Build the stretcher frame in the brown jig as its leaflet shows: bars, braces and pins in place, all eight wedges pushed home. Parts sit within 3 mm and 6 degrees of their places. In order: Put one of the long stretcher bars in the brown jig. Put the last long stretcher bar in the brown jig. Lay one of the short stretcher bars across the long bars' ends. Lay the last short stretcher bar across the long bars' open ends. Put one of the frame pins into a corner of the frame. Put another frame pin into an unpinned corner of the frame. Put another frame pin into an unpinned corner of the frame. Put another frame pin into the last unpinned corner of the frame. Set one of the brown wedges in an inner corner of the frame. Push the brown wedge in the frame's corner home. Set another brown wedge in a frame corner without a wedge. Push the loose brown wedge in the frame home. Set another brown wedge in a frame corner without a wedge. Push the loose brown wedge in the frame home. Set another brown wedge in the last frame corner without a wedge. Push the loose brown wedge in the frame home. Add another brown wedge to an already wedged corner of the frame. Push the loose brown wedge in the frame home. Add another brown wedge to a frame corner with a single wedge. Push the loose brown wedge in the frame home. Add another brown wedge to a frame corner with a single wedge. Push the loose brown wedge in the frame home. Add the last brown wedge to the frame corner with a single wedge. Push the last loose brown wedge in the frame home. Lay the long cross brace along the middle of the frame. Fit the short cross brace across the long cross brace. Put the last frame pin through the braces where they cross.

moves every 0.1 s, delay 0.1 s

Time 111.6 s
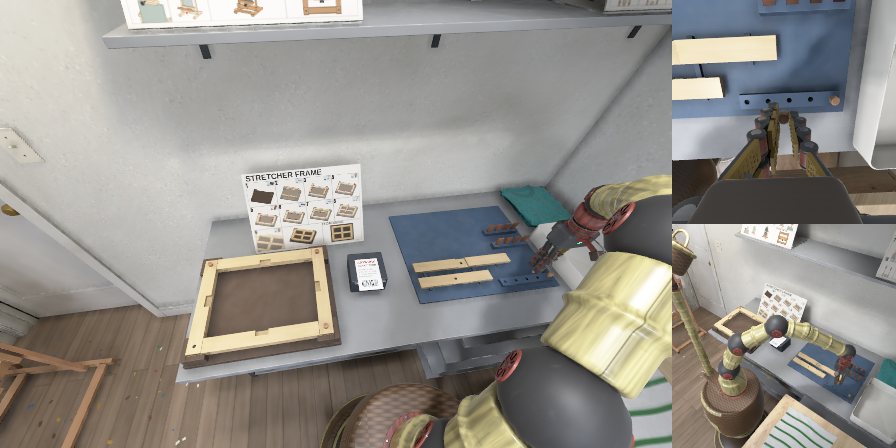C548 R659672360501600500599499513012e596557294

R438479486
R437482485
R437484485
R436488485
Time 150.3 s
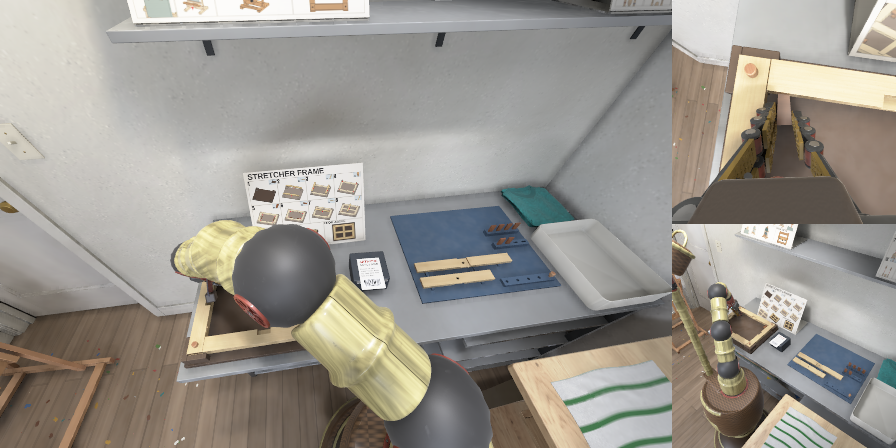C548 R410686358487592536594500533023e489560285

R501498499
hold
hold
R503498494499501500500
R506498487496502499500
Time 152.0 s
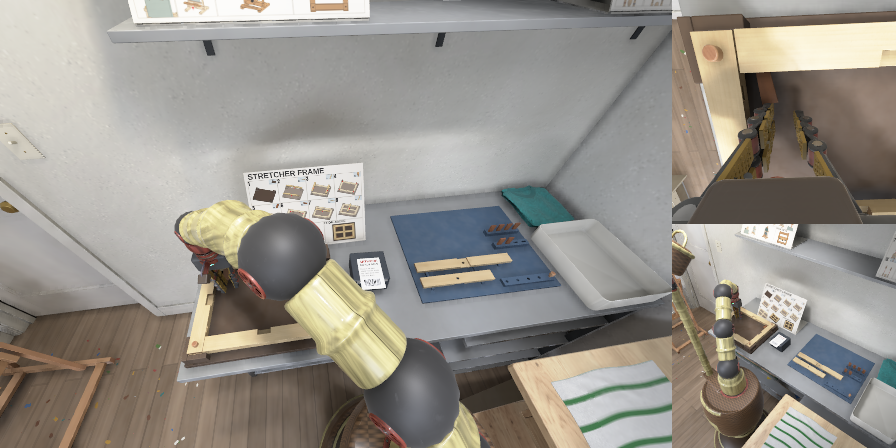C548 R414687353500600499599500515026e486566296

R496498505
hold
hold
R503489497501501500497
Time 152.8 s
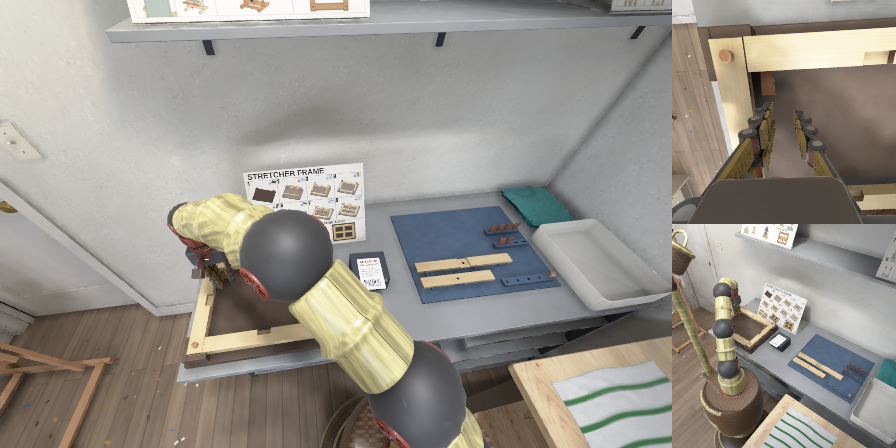C548 R415675352500600500599500513023e490561292

R541471505494512504500
R554474506492516505500
R560476507492518505500
R561478507492519505500
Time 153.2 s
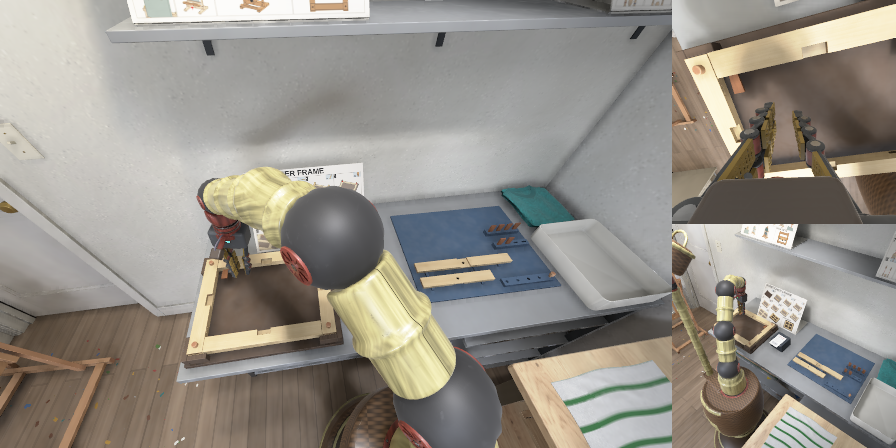C548 R436664355491599491599508490023e506550291

R561480507492520506500
R562483507492521506500e537483500
R563486508492522506500
R563488508492523507500
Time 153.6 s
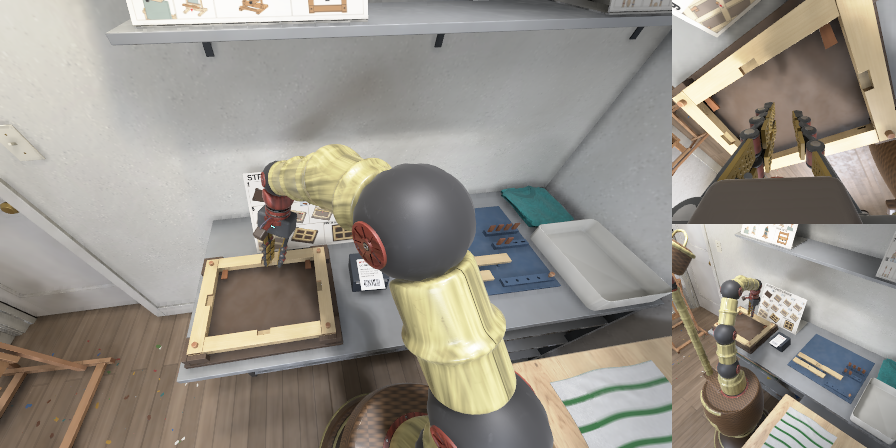C548 R462658359477596485590515459023e524543289

R564492508492524507500
R564493508493525507500
R563495508494525507500
R563497508494526507500
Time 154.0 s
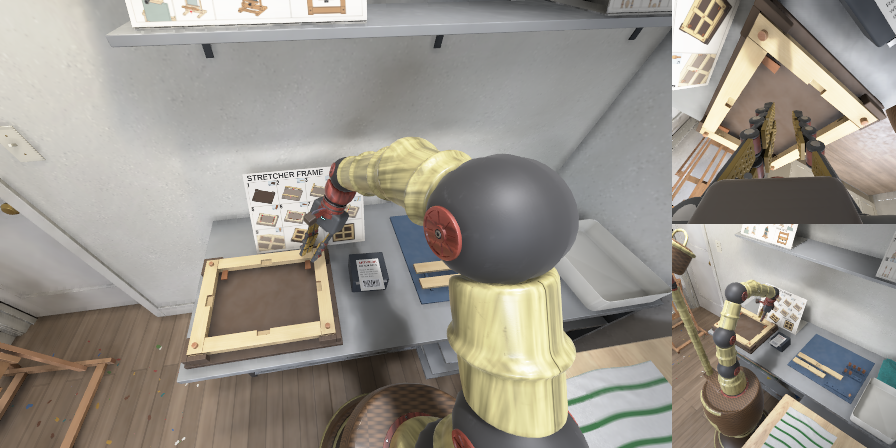C548 R486656362461591486570519431023e536540286

R563499508494526508500
R563499509495526508500
R564498509496526508500
R564498509497526508500
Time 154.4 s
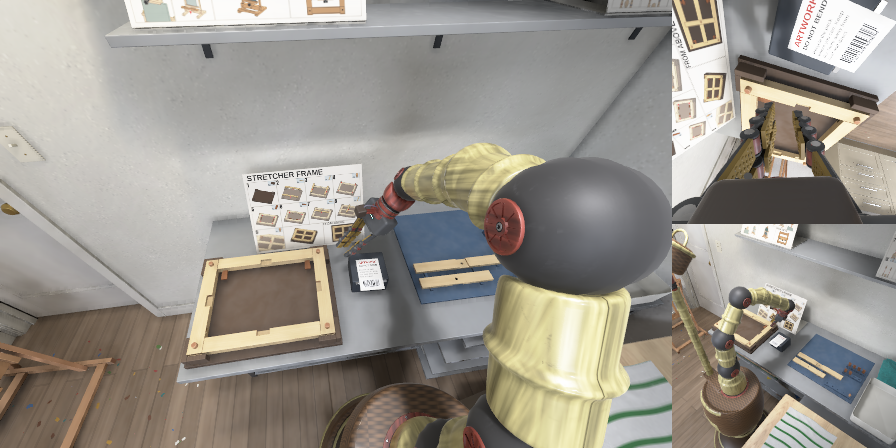C548 R516656367444583499529519406023e551538282

R563499508498526508500
R563499509499526508500
R564499509499526508500
R564499510500526508500
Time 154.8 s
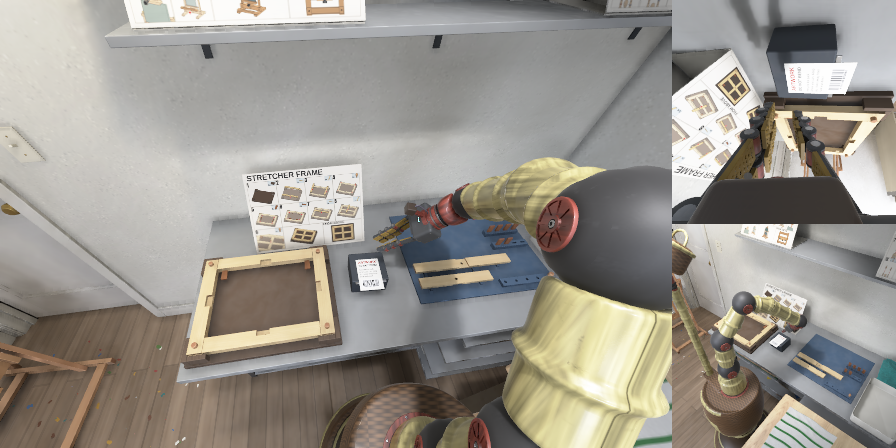C548 R540655371437576518493518402023e558538280

R563499510500525508500
R563499510501524507500
R563499510502523507500
R563499509503523507500
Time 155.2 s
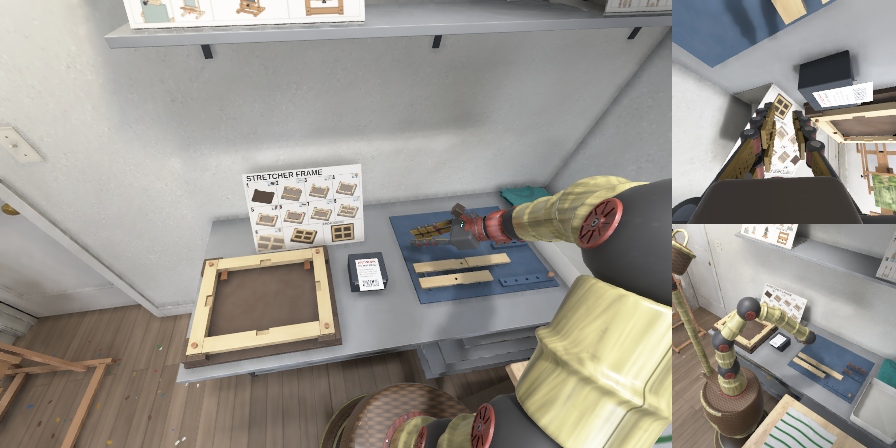C548 R568655375439567542456515412023e568540279

R563499510503522506500
R563500510503521506500
R563503510504520506500
R563506510504520506500
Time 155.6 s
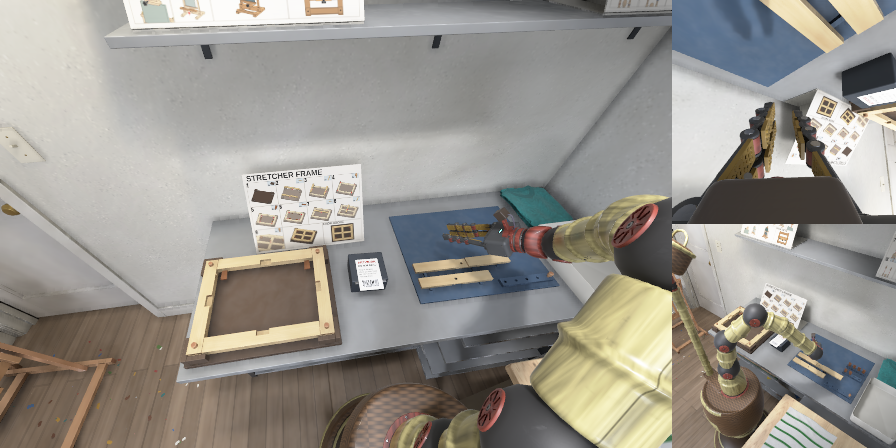C548 R596655380449558563429512431023e579543279

R562508510504519506500
R561511510504518505500
R560515510504517505500
R559519509504517505500
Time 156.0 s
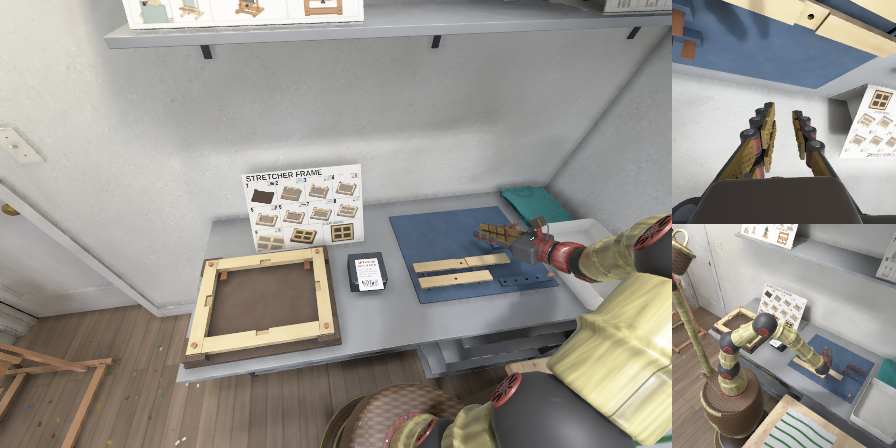C548 R627661385464549580411507456023e595553283

R559522509504516505500
R557524509504515504500
R555526509505515503500
R550527508505513503500
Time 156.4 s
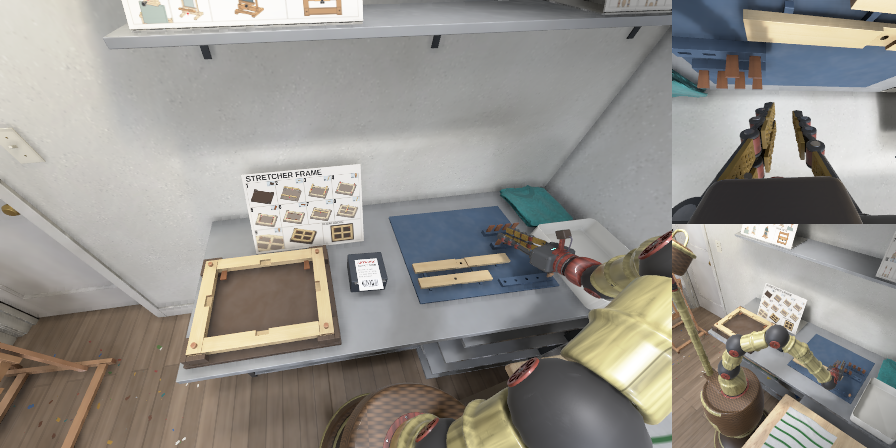C548 R649670388478542588403502474023e606562286

R542528507504511502500
R525526505502507501500
R508522502501504500500
R499512500
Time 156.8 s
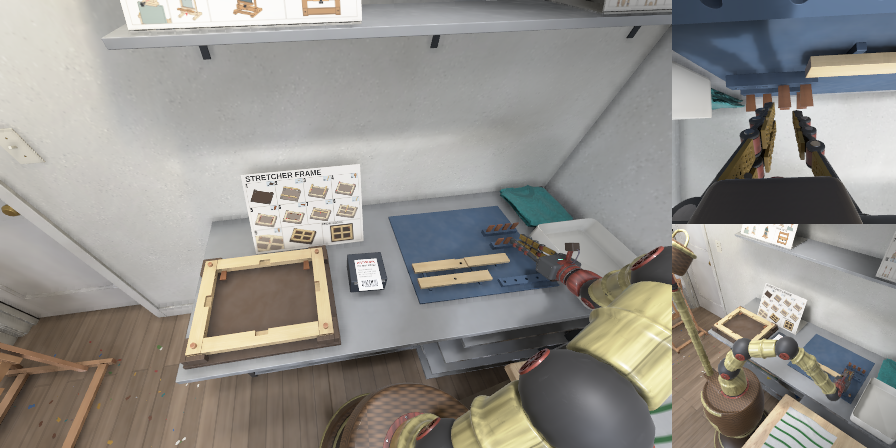C548 R665683390488537592401499487023e617577290

hold
R499498500
hold
hold
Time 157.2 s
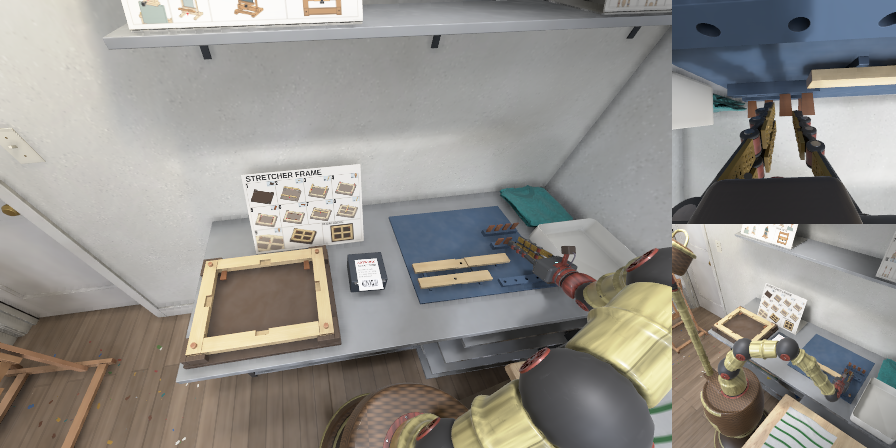C548 R665685390489537592401500488023e618577290

hold
R498498500
R497498500
hold
R498498499
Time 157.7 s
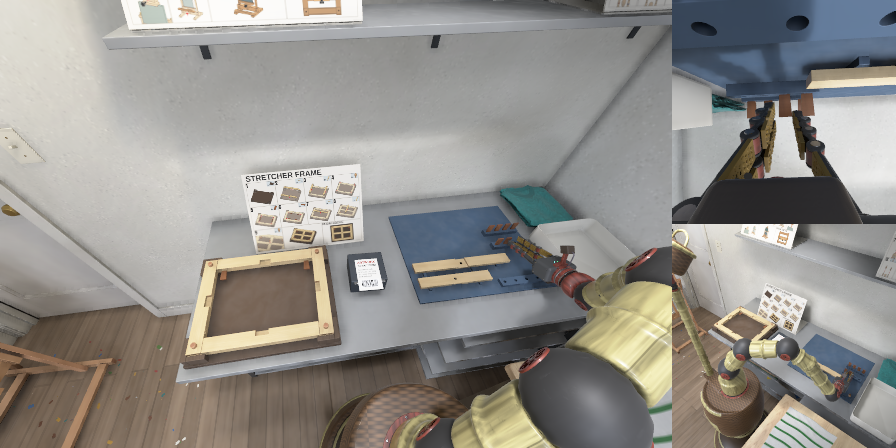C548 R664685391489537592401500488023e617577290

hold
hold
R498501505
R498504511
R497505512
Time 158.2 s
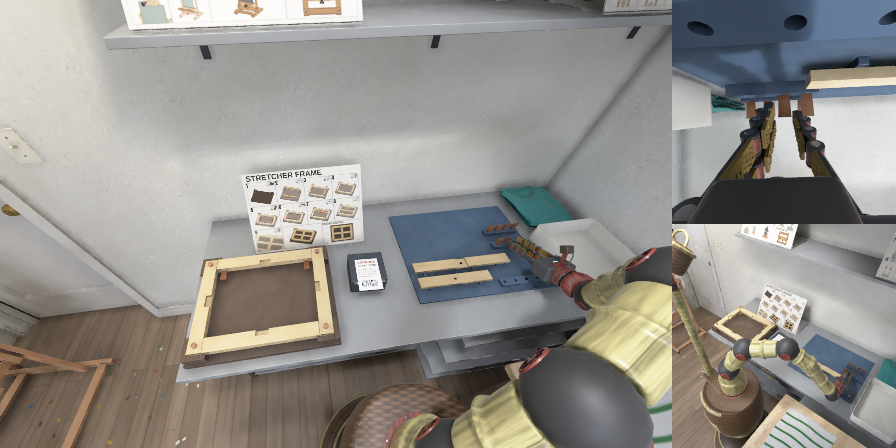C548 R664685392489537592401500488023e618579292

R498503510
R498500505
hold
hold
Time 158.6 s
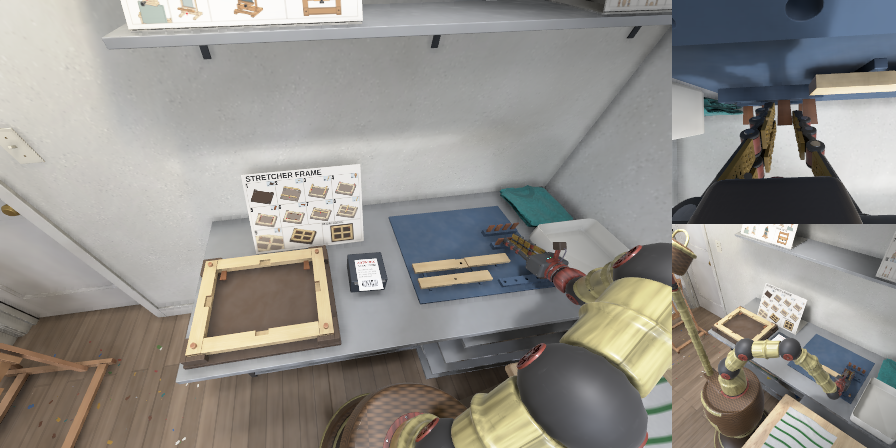C548 R663687396489537592401500488023e617580294

R500498499
R500498500500500500477
hold
R499498499
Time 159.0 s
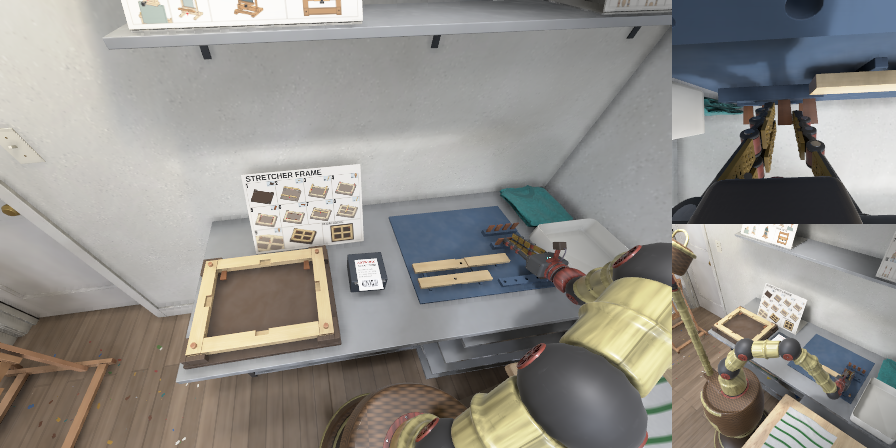C548 R664687396489537592401500488023e618580294

hold
hold
hold
hold
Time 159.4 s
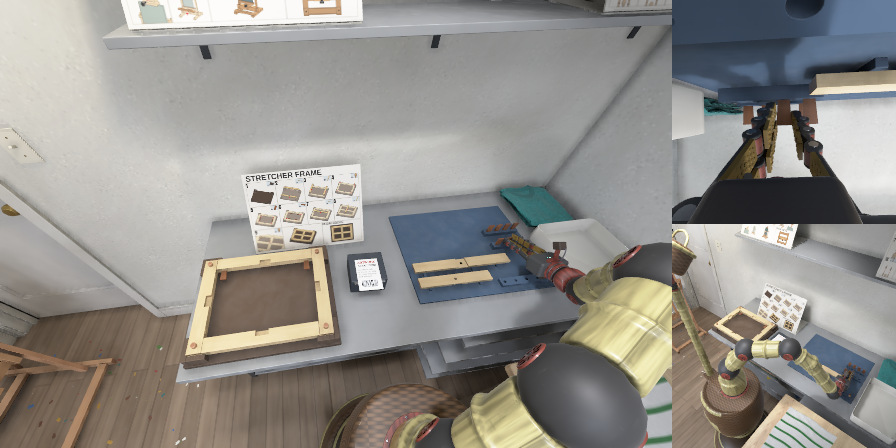C548 R664687396489537592401500488019e618580294

hold
R499484499
R499469499
R498461498499499499500
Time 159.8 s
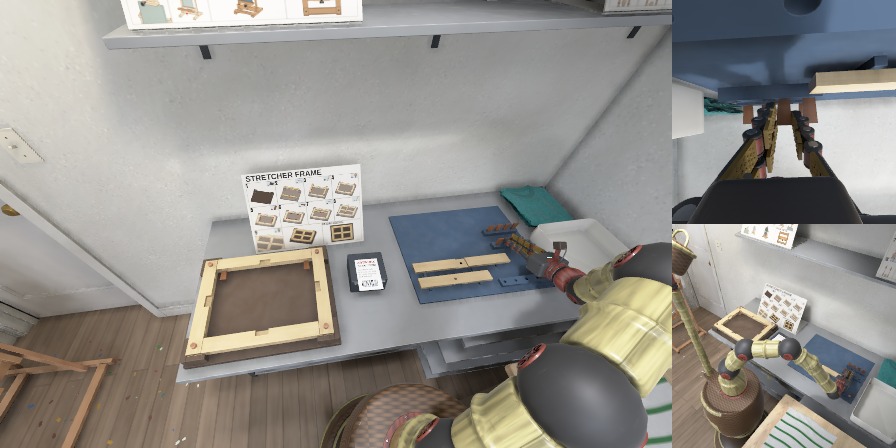C549 R663685396489537592401500488019e617579293

R494462498499497498500
R483465495497492492500
R471469491495486485500
R459474487496481478500
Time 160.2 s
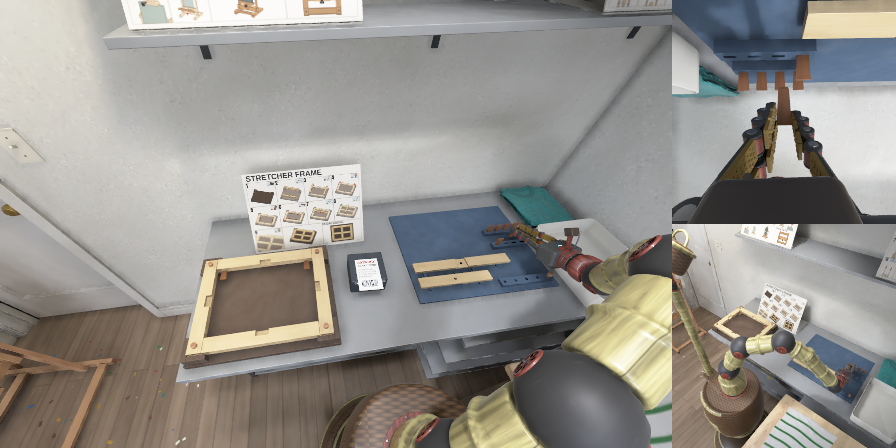C548 R660670395486540591402505483019e610568289

R453479485499476474500
R451483484503473473500
R451485485505472474500
R451488485506472474500
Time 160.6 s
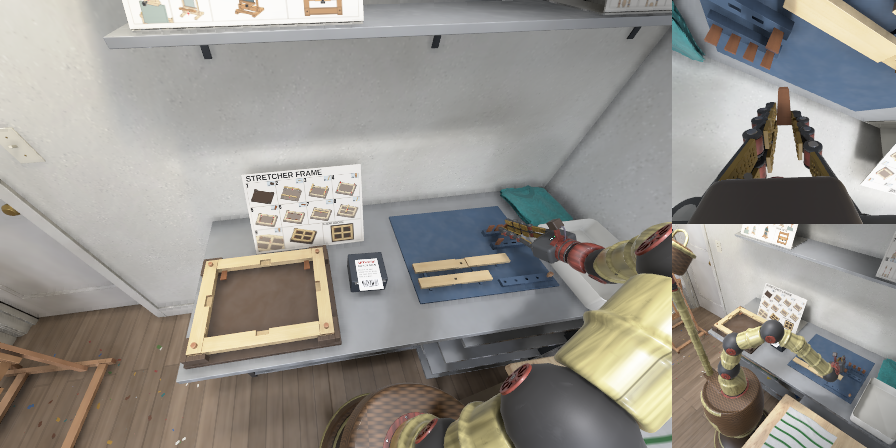C548 R640660388474549583425543450019e596555283

R450489484506471474500
R451491484506470475500
R451493484506469477500
R452495484507468478500
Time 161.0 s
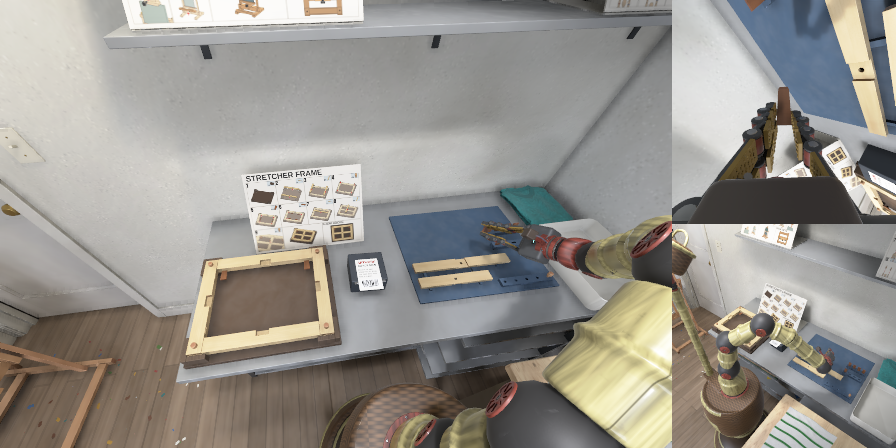C548 R619656382461555574472569433019e586549279

R452498484508468479500
R452498484508468480500
R453498485509467480500
R454499484509466481500
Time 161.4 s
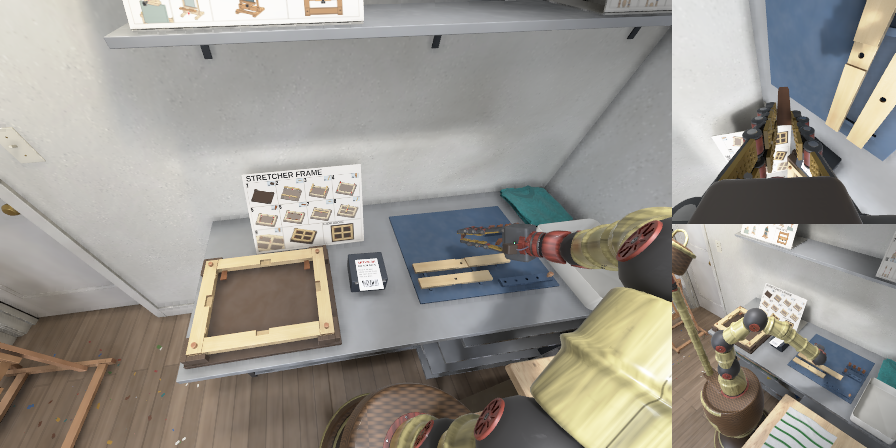C548 R601656376450561561520577439019e580547277

R454500484509466483500
R455499485510466484500
R456499485511466485500
R457499485511465486500
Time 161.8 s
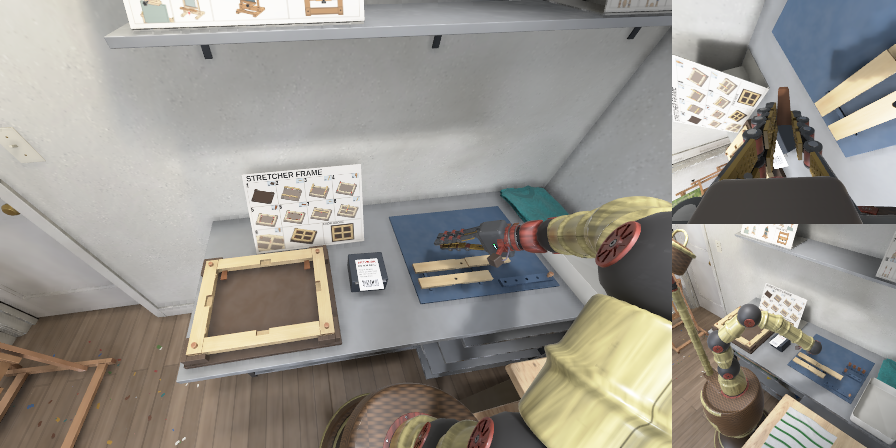C548 R580656369441570541567570477019e570544275

R458499485511465487500
R459499486511465488500
R459499486512465490500
R460499486512464491500
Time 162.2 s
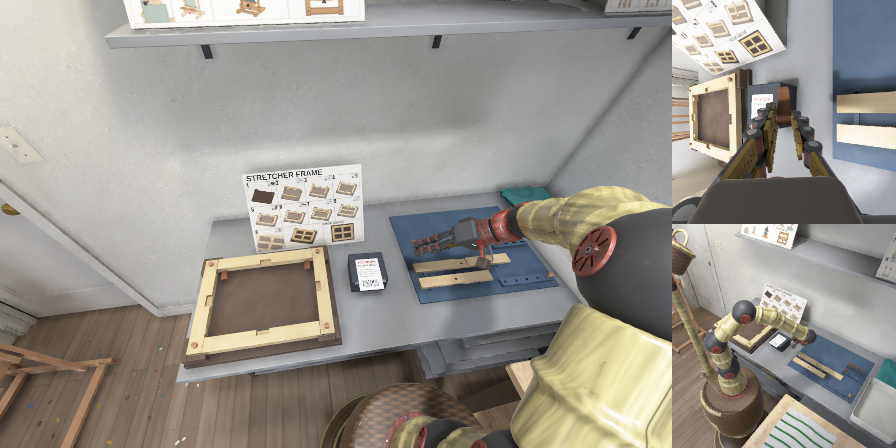C548 R562656364439576522579555527019e563543273

R461498486511464492500
R462498487511464493500
R462499487511464494500
R463499487511464495500
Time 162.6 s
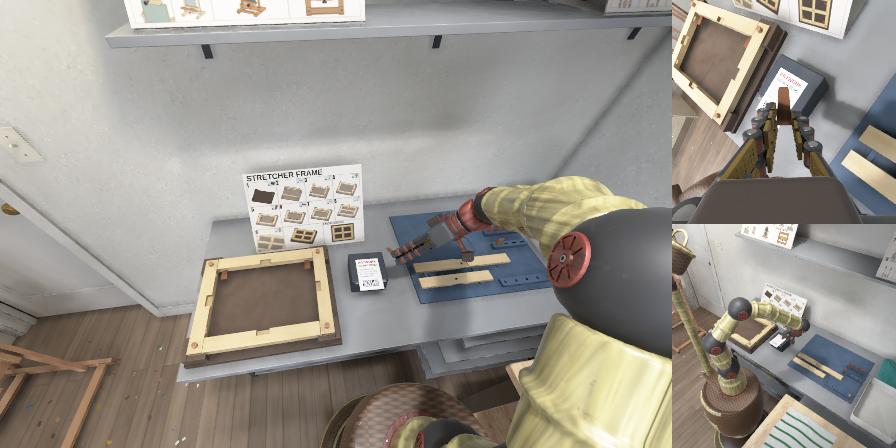C548 R545656358443582503557537574019e557542273

R464498487511464496500
R465499487510464497500
R465500487510464497500
R466501487509463498500
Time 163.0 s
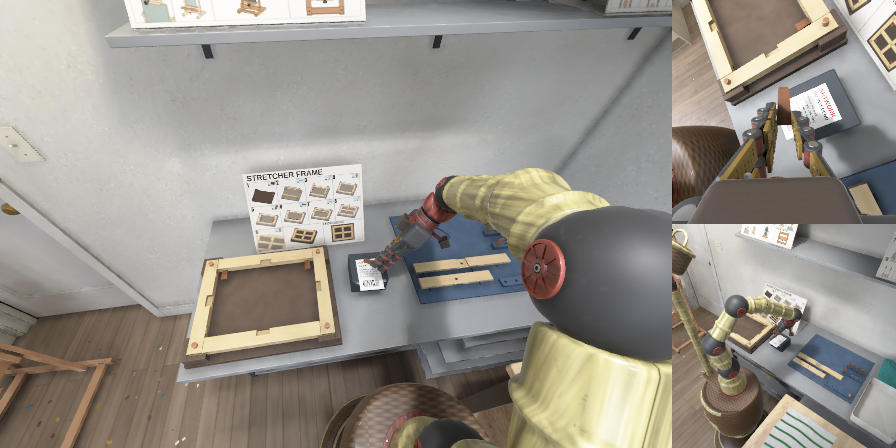C548 R529657353452587487510521597019e551542274

R466502487508463499500
R466504488507463501500
R466506488507463501500
R467508488506463501500
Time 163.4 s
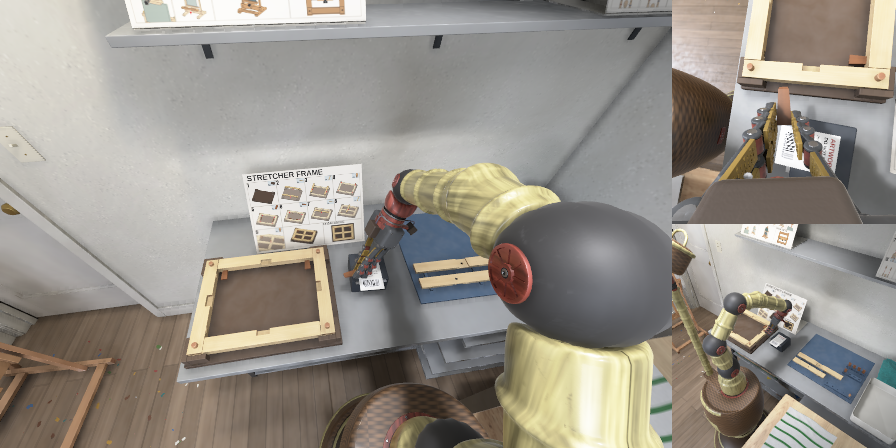C548 R514658348465590474455509589019e545543277

R467509487505463501500
R467511488504463501500
R468513488504463502500
R467515489503463502500
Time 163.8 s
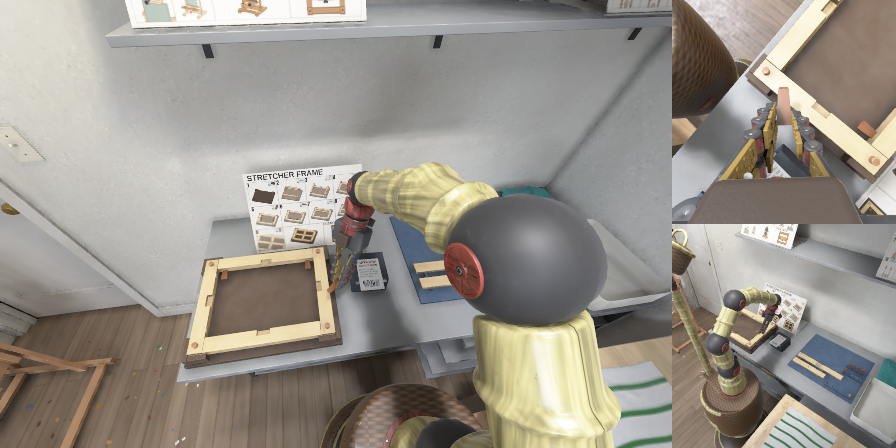C548 R501663343481592466418504557019e539545281

R467517488501463502500
R467518488501463501500
R469520489501464501500
R475524490500470502500
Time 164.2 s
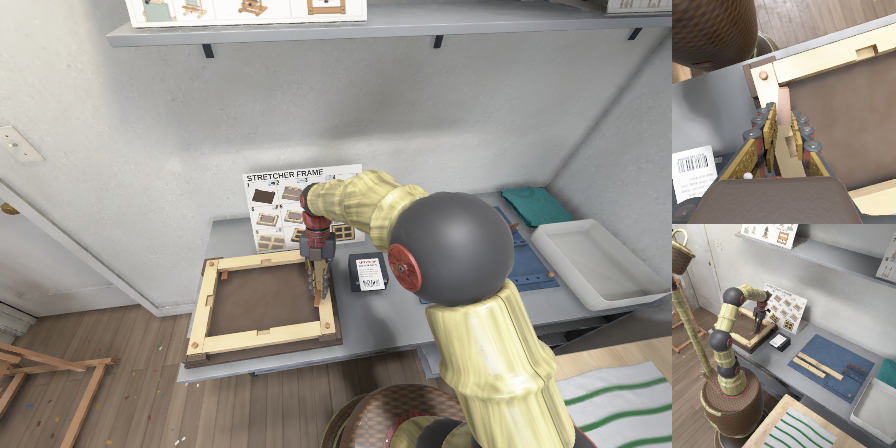C548 R487671338501593463400502503019e527550286

R482528492500479502500
R491527496500489501500
R499522498
R501512499501500501500
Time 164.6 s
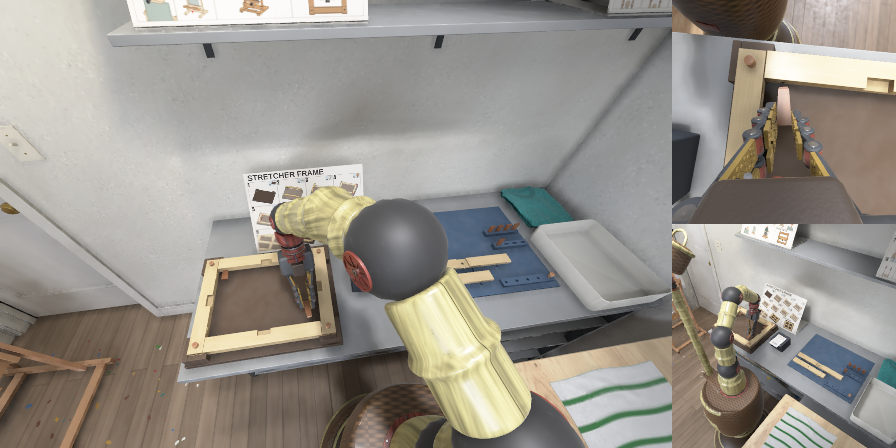C548 R478684335513593464405501469019e517557292

hold
R501498499
hold
hold
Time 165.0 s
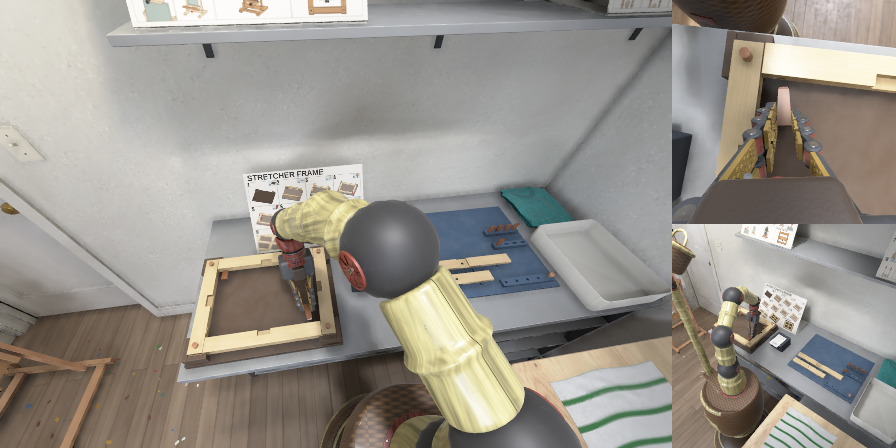C548 R478686335512593465405501469019e517557292

hold
R502498499
R503498499
hold
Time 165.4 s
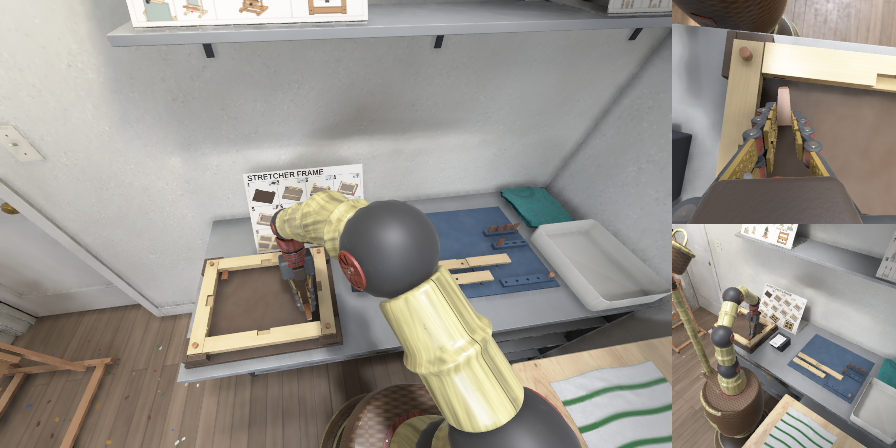C548 R478686335512593465405501469019e517557291

hold
R501499499
hold
R502499498
R503499496499498500500
R504499495499497501500
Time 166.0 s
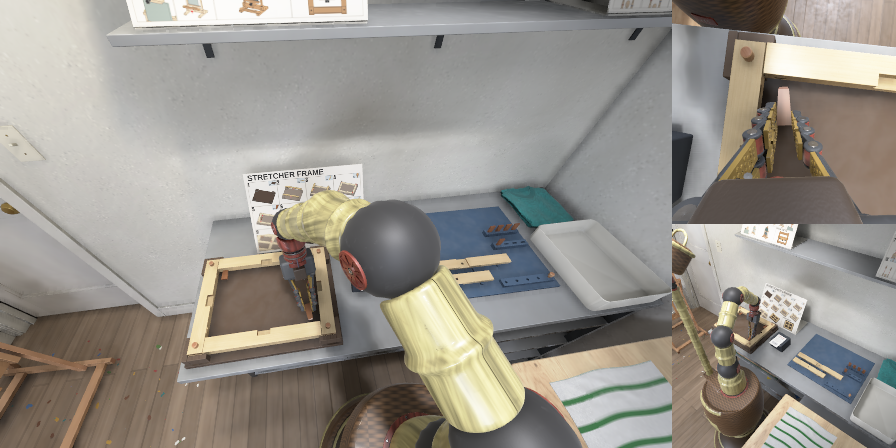C548 R479687335512593465405501469019e517557291

R503500494
R503500494
R503499494
R503499494
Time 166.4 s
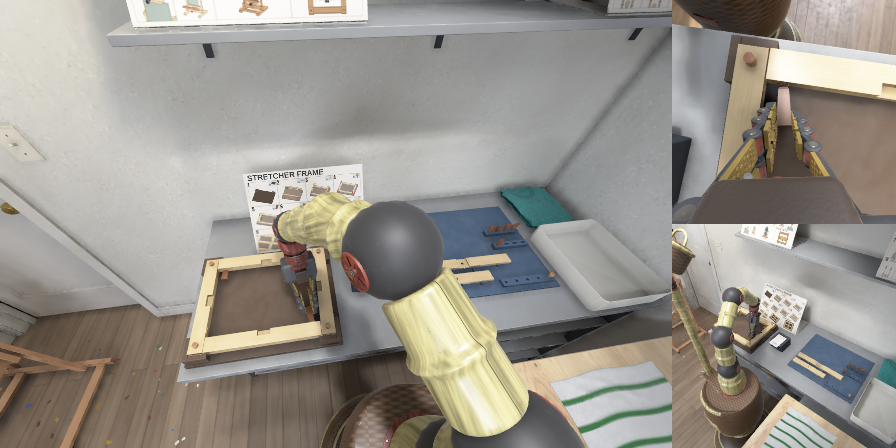C548 R480687333512593465406500467019e517557291

R503499493
R503499493
R502498494
R502498496
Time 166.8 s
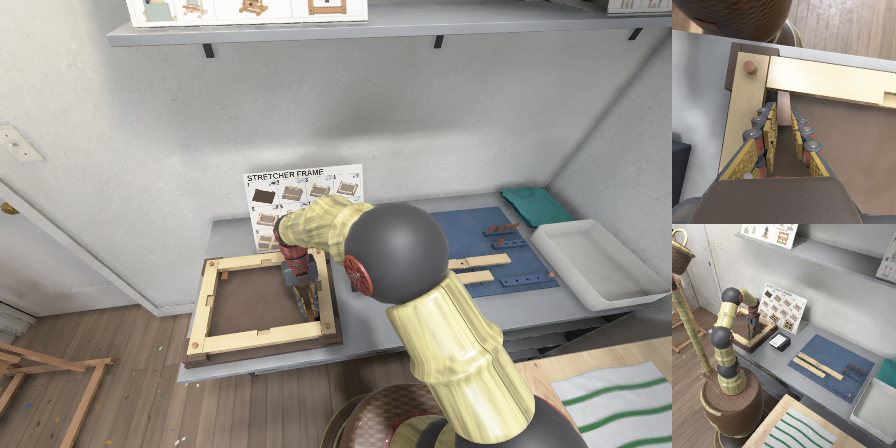C548 R481687331512593465406500467019e518556289

hold
hold
R501498499500500500510
R501498499500500500507
hold
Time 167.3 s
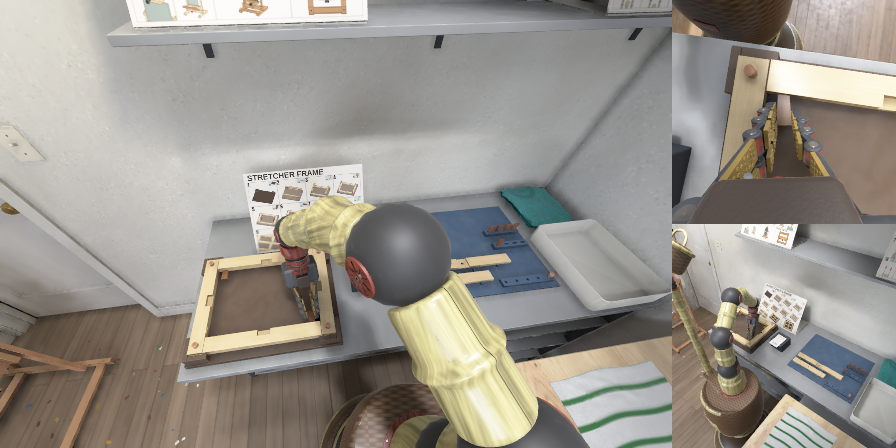C548 R481687330512593465406500467019e518556289

hold
hold
hold
hold
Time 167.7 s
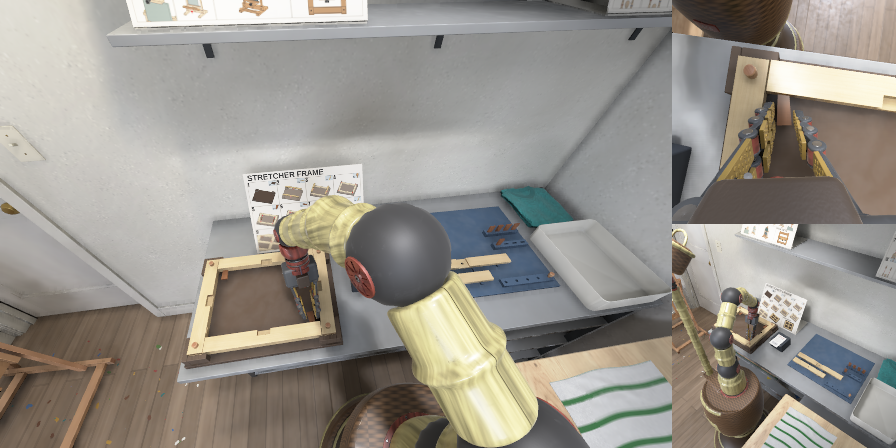C548 R481687330512593464406500467026e518556289

hold
hold
R499499504502500501500
R495499511504501501500
R495500514508504503500
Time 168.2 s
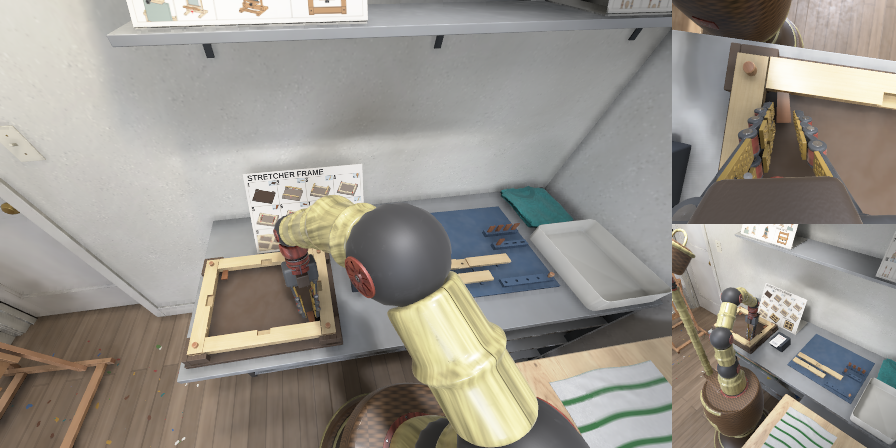C548 R480687332512593466406500467026e518556289

R496501513514506505500
R497500510518507505500
R497499507518507504500
R494500503515508503500
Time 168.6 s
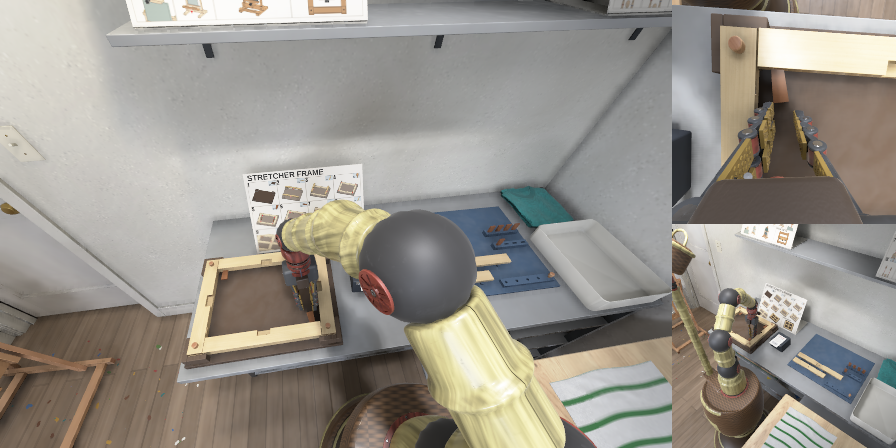C548 R478688337504599485403500476026e521553283

R492500499511508503500
R494499495507506502500
R499498491504503501500
R503497490
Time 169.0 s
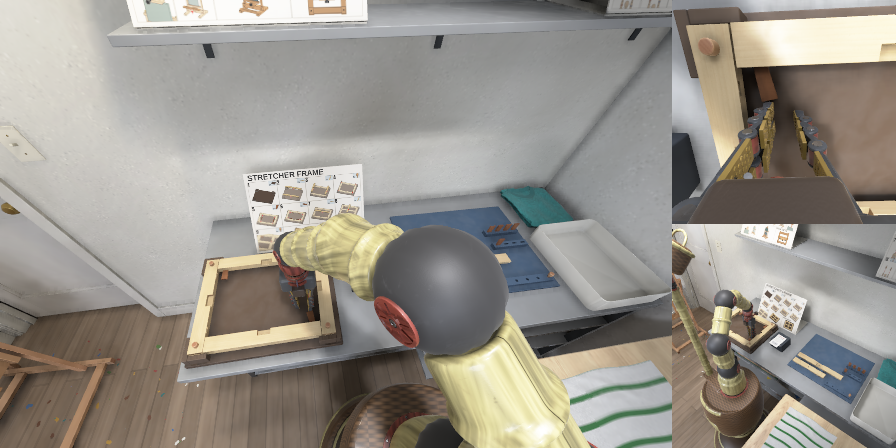C548 R475689336500600500401500486026e525550275

R505496492500500500500
R507497494
R507498496
R506499496
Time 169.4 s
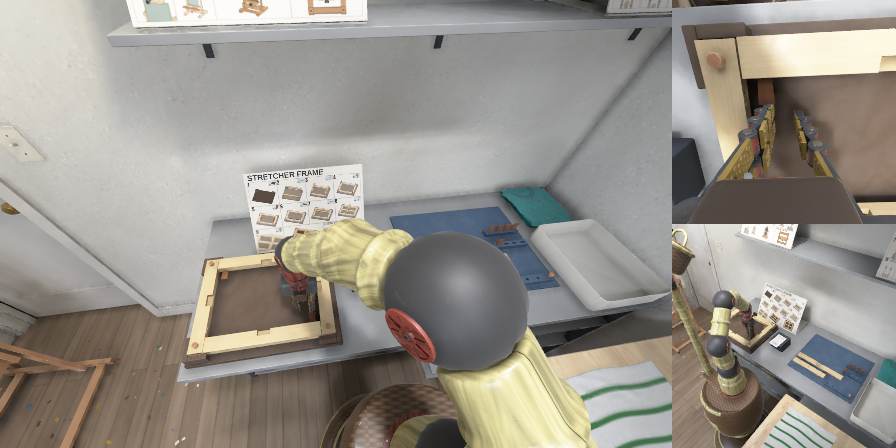C548 R477688334500600500401500486025e526549273

hold
hold
R500489500499500500497
R498478504
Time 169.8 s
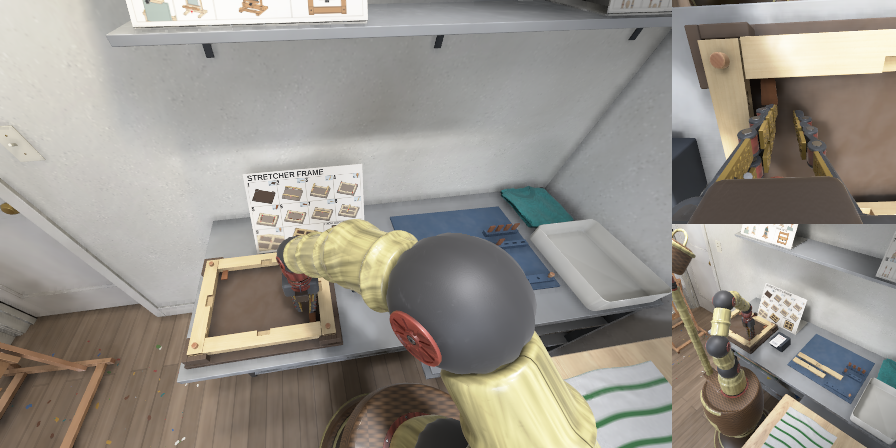C548 R478687334500600500401500485025e527549272

R500468505499502500500
R504464504499506500500
R515467505498517502500
R527474507497528505500
